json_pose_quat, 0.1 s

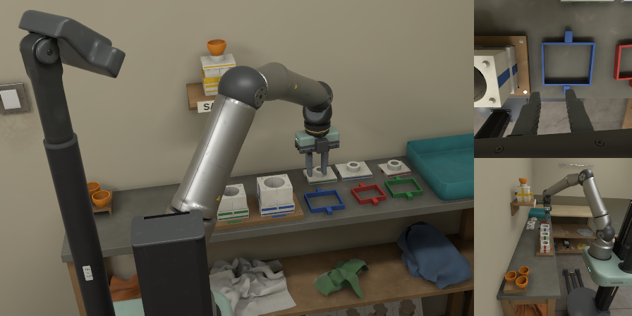R 421 -400 125, 0 0 -100, 10 -100 0, 30. Base. Camera -902 -38 936, 87 -9 -49, -14 -99 -6
{"arm": {"position": [0.421, -0.400, 0.125], "rotation": [0.001, 0.999, 0.048, 0.000], "gripper": 0.030}, "base": [0.000, 0.000, 0.000]}

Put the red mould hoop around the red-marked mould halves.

{"base": [0.001, -0.058, 0.002]}
